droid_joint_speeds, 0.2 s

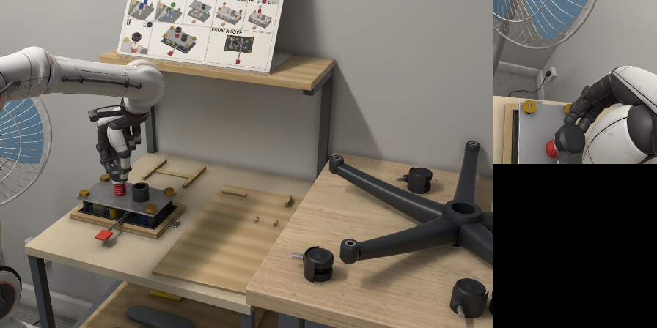R joints 8 2 107 20 73 -105, 559 67 126, 1 0 -100, 49 87 1, 38, tips 22 38 176, 34 97 178, 9 97 177, -14 57 89, -30 56 80. Torso joints 342. Base. Camera -494 -786 785, 81 39 -44, 43 -90 1

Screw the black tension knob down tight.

[-0.05, -0.19, 0.21, 0.10, -0.45, 0.60, 0.83, -0.002, 0.006, 0.001, 0.000, 0.000, 0.000, 0.000, -0.009, -0.004, 0.001, 0.005, -0.020, 0.000, 0.000, -0.009, 0.000, 0.000, 0.000, 0.00]
